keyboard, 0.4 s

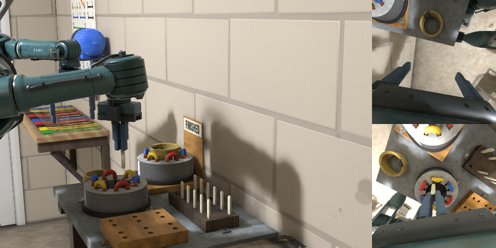R -183 358 1475, 0 100 0, 93 0 -36, 9. L -357 320 1705, 1 100 1, -92 2 -40, 110. Base. Camera 1367, 0 20 98, 100 2 0

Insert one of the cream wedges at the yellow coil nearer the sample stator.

R> f8 x9
